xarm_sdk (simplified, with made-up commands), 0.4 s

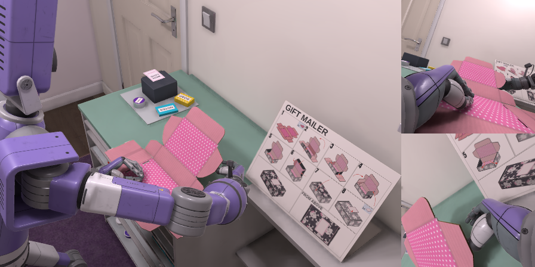R 610 -101 857, -9 94 -32, 94 -2 -34, 44, tips 14 16 124, 21 74 126, 4 76 125, -13 75 122. L 380 38 823, 65 -65 -39, -74 -45 -50, 0, tips 14 -39 123, 21 -48 125, 5 -49 125, -10 -62 121. Base. Camera -14 -875 1817, 45 63 -64, 82 -57 1
right.set_servo_cartesian([610.4, -101.0, 856.5, -133.7, -62.4, 46.0])
right.set_gripper_position(392)
right.move_thumb(14.3, 15.9, 124.4)
right.move_index(20.8, 74.1, 125.8)
right.move_middle(3.8, 76.2, 125.2)
right.move_ring(-12.5, 74.9, 122.0)
left.set_servo_cartesian([380.1, 38.0, 822.5, -127.9, -50.9, -104.0])
left.set_gripper_position(0)
left.move_thumb(13.8, -38.8, 123.4)
left.move_index(21.4, -47.9, 124.8)
left.move_middle(4.6, -49.1, 124.7)
left.move_ring(-10.4, -61.8, 120.7)
base.move(0.0, 0.0, 0.0)

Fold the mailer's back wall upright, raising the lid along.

right.set_servo_cartesian([568.1, -77.4, 898.5, -117.1, -59.7, 46.3])
right.set_gripper_position(469)
right.move_thumb(15.2, 10.3, 123.8)
right.move_index(20.9, 78.4, 125.3)
right.move_middle(4.3, 78.1, 125.4)
right.move_ring(-12.7, 79.0, 121.2)
left.set_servo_cartesian([383.0, 39.8, 818.1, -128.6, -51.2, -103.3])
left.move_thumb(14.9, -42.2, 122.1)
left.move_index(22.0, -49.4, 124.9)
left.move_middle(4.2, -48.5, 124.6)
left.move_ring(-12.4, -63.5, 121.3)
base.move(-0.1, 0.0, 0.0)
